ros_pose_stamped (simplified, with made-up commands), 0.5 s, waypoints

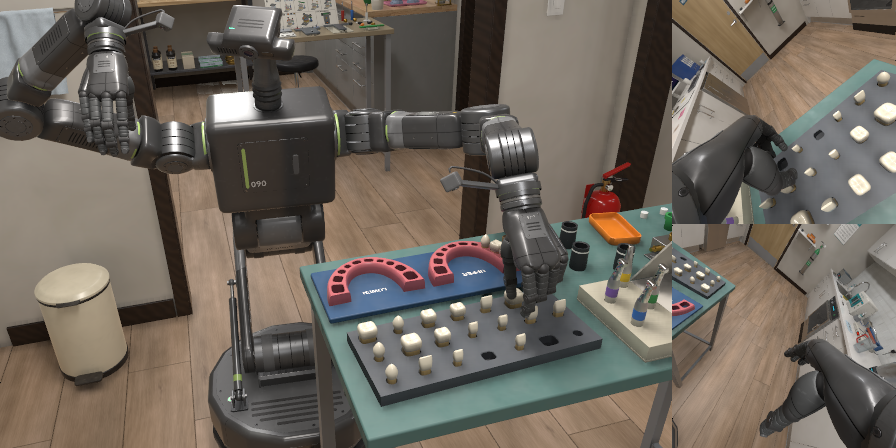R 380 -256 286, 0 0 -100, 100 0 0, 96, tips 15 -12 123, 21 106 124, 4 106 125, -13 107 122, -28 104 102. L 710 329 85, -2 0 -100, -100 -5 2, 17, tips 15 -24 124, 15 -70 125, 7 -44 74, -10 -40 66, -22 -39 59. Base. Camera 1396 -35 617, -87 12 -47, 15 99 -4
right_pose: {position: {x: 0.3798, y: -0.2560, z: 0.2859}, orientation: {x: -0.707, y: -0.707, z: 0.001, w: 0.001}}
right_gripper: {position: 0.0960}
right_thumb: {thumb_x: 0.0149, thumb_y: -0.0121, thumb_z: 0.1231}
right_index: {index_x: 0.0211, index_y: 0.1057, index_z: 0.1242}
right_middle: {middle_x: 0.0039, middle_y: 0.1063, middle_z: 0.1253}
right_ring: {ring_x: -0.0125, ring_y: 0.1067, ring_z: 0.1216}
right_little: {little_x: -0.0282, little_y: 0.1044, little_z: 0.1022}
left_pose: {position: {x: 0.7103, y: 0.3294, z: 0.0849}, orientation: {x: 0.723, y: -0.691, z: -0.006, w: 0.009}}
left_gripper: {position: 0.0173}
left_thumb: {thumb_x: 0.0147, thumb_y: -0.0244, thumb_z: 0.1242}
left_index: {index_x: 0.0153, index_y: -0.0696, index_z: 0.1252}
left_middle: {middle_x: 0.0066, middle_y: -0.0438, middle_z: 0.0743}
left_ring: {ring_x: -0.0099, ring_y: -0.0404, ring_z: 0.0662}
left_little: {little_x: -0.0217, little_y: -0.0394, little_z: 0.0591}
base: {forward: 0.0000, left: 0.0000, turn_left: 0.000}

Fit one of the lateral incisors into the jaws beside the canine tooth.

right_pose: {position: {x: 0.3787, y: -0.2559, z: 0.2864}, orientation: {x: -0.707, y: -0.707, z: 0.001, w: 0.002}}
right_thumb: {thumb_x: 0.0149, thumb_y: -0.0120, thumb_z: 0.1231}
left_pose: {position: {x: 0.7405, y: 0.3234, z: 0.0694}, orientation: {x: 0.758, y: -0.652, z: 0.000, w: 0.002}}
left_thumb: {thumb_x: 0.0149, thumb_y: -0.0244, thumb_z: 0.1242}
left_index: {index_x: 0.0145, index_y: -0.0688, index_z: 0.1251}
left_middle: {middle_x: 0.0066, middle_y: -0.0439, middle_z: 0.0745}
left_ring: {ring_x: -0.0099, ring_y: -0.0403, ring_z: 0.0656}
left_little: {little_x: -0.0209, little_y: -0.0387, little_z: 0.0597}
base: {forward: 0.0000, left: 0.0002, turn_left: 0.000}
